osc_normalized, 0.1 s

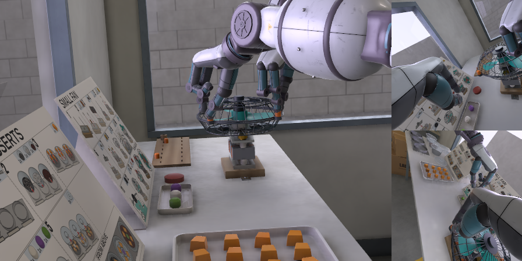R 576 -3 184, 0 0 -100, 63 77 0, 0, tips 21 48 153, 25 64 155, 9 55 88. L 742 144 207, 24 -26 -94, -62 70 -35, 0, tips 21 -44 153, 24 -72 155, 8 -54 93. Base. Camera 707 1263 386, 5 -98 -20, -100 -4 -5

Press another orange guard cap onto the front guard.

[-0.001, 0.000, 0.044, 0.000, 0.000, 0.000, 1.00, 0.000, 0.000, 0.000, 0.000, 0.000, 0.000, 0.000, 0.002, -0.007, 0.000, 0.000, 0.000, 0.000, 0.000, 0.000, 1.00, 0.000, 0.000, 0.000, 0.000, 0.000, 0.000, 0.000, 0.000, 0.000, 0.000, 0.000, 0.000]
